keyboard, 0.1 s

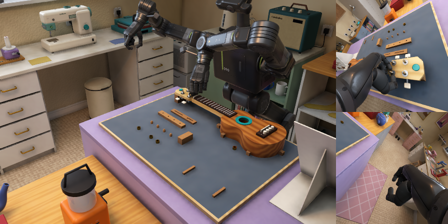R -177 508 1490, 0 100 0, -76 0 -65, 10, tips 18 29 107, 18 65 107, 6 44 74, -10 40 66, -22 39 59. L 114 617 1192, 0 100 1, 34 -1 94, 9, tips 17 -30 107, 18 -64 108, 7 -44 71, -10 -42 61, -21 -39 55. Base. Camera 686, 0 51 86, 100 1 0

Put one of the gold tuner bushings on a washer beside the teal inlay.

-
